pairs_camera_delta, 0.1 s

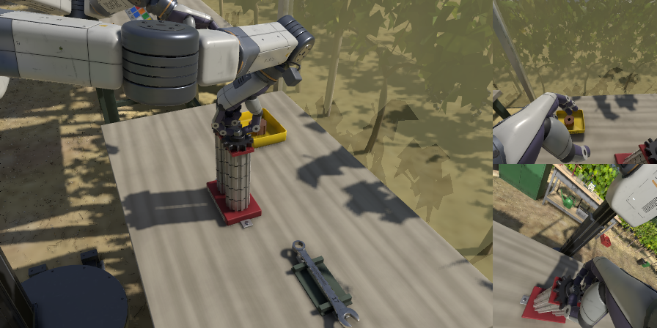R -21 -62 838, -2 79 61, -99 8 -13, 8, tips 18 29 106, 18 59 108, 6 43 74, -10 40 66, -22 39 59. L -92 -279 996, 35 93 15, -78 37 -50, 69, tips 15 -5 124, 24 -89 126, 6 -89 125, -10 -40 66, -21 -39 59. Base. Camera 677, 1 -79 -61

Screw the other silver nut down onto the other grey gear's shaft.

R: position x=+1 y=+0 z=+1 rotation rx=-0.2 ry=+0.1 rz=-0.1 grip=-8 thumb thumb_x=+0 thumb_y=+7 thumb_z=-3 index index_x=+1 index_y=-7 index_z=-4 middle middle_x=+0 middle_y=+0 middle_z=-2 ring ring_x=+0 ring_y=+0 ring_z=-2 little little_x=+1 little_y=+1 little_z=-3 | L: position x=+0 y=+0 z=+1 grip=-1 thumb thumb_x=+0 thumb_y=+0 thumb_z=+0 index index_x=+0 index_y=+0 index_z=+0 middle middle_x=+0 middle_y=-1 middle_z=+0 ring ring_x=+0 ring_y=+0 ring_z=+0 little little_x=+0 little_y=+0 little_z=-1 | base forward=+0 left=+0 turn_left=+0.0
